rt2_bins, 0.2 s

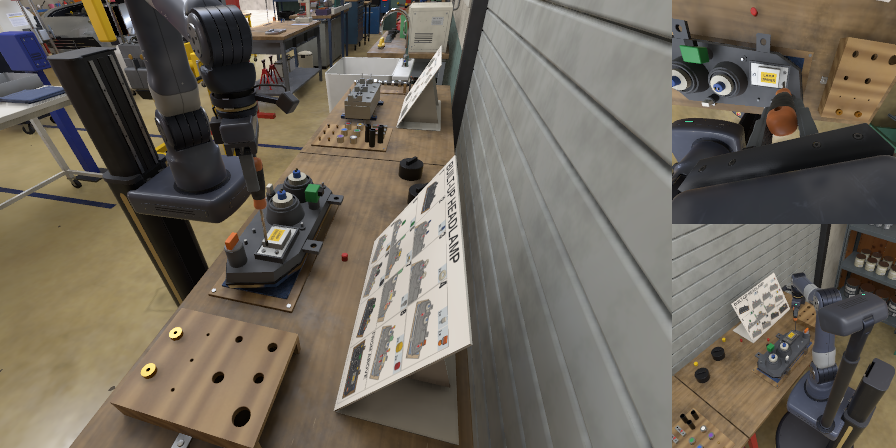R 381 -255 1130, 0 0 -100, 38 -92 0, 32. Base. Camera 649 -701 1417, -20 76 -63, 97 23 -3

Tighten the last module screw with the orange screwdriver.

0 131 128 128 128 128 207 255 128 128 128
